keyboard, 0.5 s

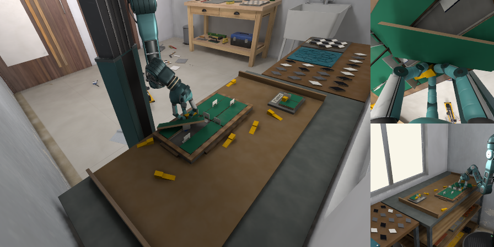R -31 509 665, 14 99 3, -94 12 33, 15, tips 0 -18 153, 11 7 151, -14 8 151. Base. Camera 563, -4 64 77, 100 7 0

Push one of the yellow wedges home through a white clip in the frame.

> d8 f2 w9 x15
